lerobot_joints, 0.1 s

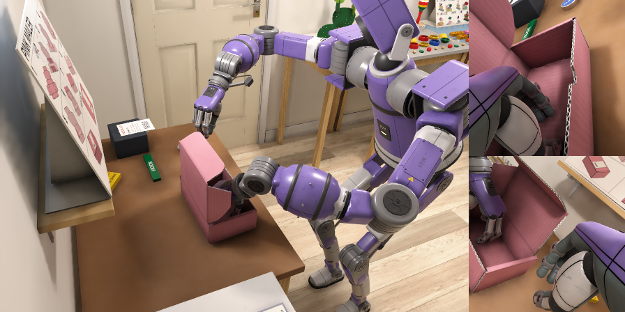R joints 116 67 -83 111 80 -40 11, 567 -191 943, 20 15 -97, 78 57 26, 17, tips 15 31 124, 24 63 125, 7 63 125, -10 40 66. L joints 94 29 -64 82 74 -61 -16, 597 30 817, 0 -1 -100, -51 86 -1, 30, tips 15 -26 123, 23 -71 125, 6 -72 125, -10 -41 65. Torso joints 347. Base. Camera 892 691 1538, -35 -73 -59, -91 41 2
{"right_j1.pos": 115.6, "right_j2.pos": 67.2, "right_j3.pos": -83.4, "right_j4.pos": 110.7, "right_j5.pos": 79.5, "right_j6.pos": -40.3, "right_j7.pos": 11.0, "right_grip.pos": 17, "right_thumb_x.pos": 15.1, "right_thumb_y.pos": 31.1, "right_thumb_z.pos": 123.9, "right_index_x.pos": 23.8, "right_index_y.pos": 62.6, "right_index_z.pos": 125.1, "right_middle_x.pos": 6.7, "right_middle_y.pos": 63.0, "right_middle_z.pos": 124.6, "right_ring_x.pos": -9.9, "right_ring_y.pos": 40.2, "right_ring_z.pos": 65.7, "left_j1.pos": 93.9, "left_j2.pos": 28.5, "left_j3.pos": -63.9, "left_j4.pos": 81.8, "left_j5.pos": 73.7, "left_j6.pos": -60.6, "left_j7.pos": -15.7, "left_grip.pos": 32, "left_thumb_x.pos": 15.1, "left_thumb_y.pos": -26.2, "left_thumb_z.pos": 123.1, "left_index_x.pos": 23.3, "left_index_y.pos": -71.3, "left_index_z.pos": 125.2, "left_middle_x.pos": 6.4, "left_middle_y.pos": -72.1, "left_middle_z.pos": 124.9, "left_ring_x.pos": -9.8, "left_ring_y.pos": -40.5, "left_ring_z.pos": 64.9, "t1.pos": 347.3, "forward.pos": 0.0, "left.pos": 0.0, "turn_left.pos": 0.0}

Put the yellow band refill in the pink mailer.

{"right_j1.pos": 115.6, "right_j2.pos": 67.2, "right_j3.pos": -83.3, "right_j4.pos": 110.8, "right_j5.pos": 79.4, "right_j6.pos": -40.3, "right_j7.pos": 11.2, "right_grip.pos": 17, "right_thumb_x.pos": 15.0, "right_thumb_y.pos": 31.2, "right_thumb_z.pos": 123.9, "right_index_x.pos": 23.8, "right_index_y.pos": 62.6, "right_index_z.pos": 125.1, "right_middle_x.pos": 6.7, "right_middle_y.pos": 62.4, "right_middle_z.pos": 124.5, "right_ring_x.pos": -9.9, "right_ring_y.pos": 40.2, "right_ring_z.pos": 65.3, "left_j1.pos": 94.4, "left_j2.pos": 28.8, "left_j3.pos": -63.9, "left_j4.pos": 82.5, "left_j5.pos": 73.7, "left_j6.pos": -62.0, "left_j7.pos": -15.1, "left_grip.pos": 38, "left_thumb_x.pos": 15.4, "left_thumb_y.pos": -22.0, "left_thumb_z.pos": 124.7, "left_index_x.pos": 23.3, "left_index_y.pos": -73.3, "left_index_z.pos": 125.2, "left_middle_x.pos": 6.4, "left_middle_y.pos": -72.4, "left_middle_z.pos": 125.0, "left_ring_x.pos": -9.8, "left_ring_y.pos": -40.5, "left_ring_z.pos": 65.0, "t1.pos": 347.0, "forward.pos": 0.0, "left.pos": 0.1, "turn_left.pos": 0.0}
